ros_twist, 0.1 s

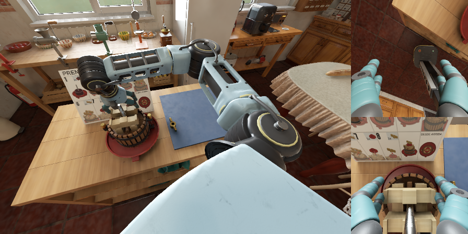R 525 -133 210, 35 -19 -92, -48 -88 0, 97, tips 19 -56 131, 19 57 131, -19 59 131, -19 -59 130. L 328 308 344, 0 0 -100, 0 -100 0, 112, tips 19 66 131, 19 -66 131, -19 -66 131, -19 66 131. Base. Head -44 52. Camera 107 -51 583, 44 -43 -79, -69 -72 0

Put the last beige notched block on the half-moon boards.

right_twist: {linear: {x: 0.004, y: -0.001, z: -0.008}, angular: {x: 0.00, y: 0.00, z: 0.00}}
right_gripper: {position: 0.112}
right_thumb: {thumb_x: 0.000, thumb_y: -0.070, thumb_z: -0.040}
right_index: {index_x: 0.000, index_y: 0.060, index_z: -0.040}
right_middle: {middle_x: 0.000, middle_y: 0.100, middle_z: 0.000}
right_ring: {ring_x: 0.000, ring_y: -0.100, ring_z: 0.000}
left_twist: {linear: {x: 0.000, y: 0.000, z: 0.000}, angular: {x: 0.00, y: 0.00, z: 0.00}}
left_gripper: {position: 0.112}
left_thumb: {thumb_x: 0.000, thumb_y: 0.000, thumb_z: 0.000}
left_index: {index_x: 0.000, index_y: 0.000, index_z: 0.000}
left_middle: {middle_x: 0.000, middle_y: 0.000, middle_z: 0.000}
left_ring: {ring_x: 0.000, ring_y: 0.000, ring_z: 0.000}
cmd_vel: {linear: {x: 0.000, y: 0.000}, angular: {z: 0.00}}
head: {pan: 0.00, tilt: 0.00}
